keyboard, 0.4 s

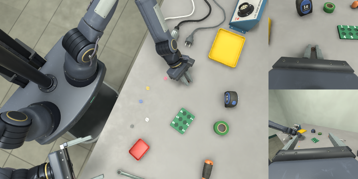R -127 652 -68, 94 7 33, 33 3 -94, 110. L 246 921 242, 55 69 -47, -65 0 -76, 15. Camera 937, -1 98 22, 100 1 0

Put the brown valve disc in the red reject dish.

L> a10 r51 s14 x3
